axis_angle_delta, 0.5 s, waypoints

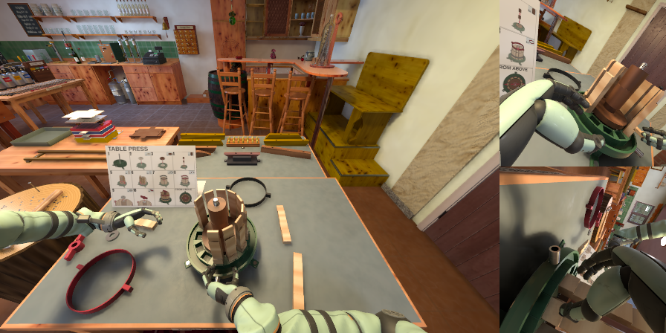R 315 76 101, 85 0 -53, 0 100 -1, 48, tips 13 9 104, 20 70 106, 5 70 105. L 427 321 142, -48 -85 -22, -87 49 1, 42, tips 13 -12 104, 20 -66 105, 5 -67 106. Base. Head 0 32. Camera 122 2 631, 79 0 -62, 0 -100 0

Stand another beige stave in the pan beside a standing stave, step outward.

right position: 2.6 -8.8 -0.1; rotation: -0.13 0.99 0.07 20.6; gripper: 5.0; thumb: 0.0 -0.1 0.0; index: 0.0 0.1 0.0; middle: 0.0 0.1 0.0
left position: 0.0 -0.1 0.0; rotation: 0.96 0.24 -0.11 0.1; gripper: 4.3; thumb: 0.0 0.0 0.0; index: 0.0 0.0 0.0; middle: 0.0 0.0 0.0
base: 0.0 0.0 0.0
head: -0.2 0.0
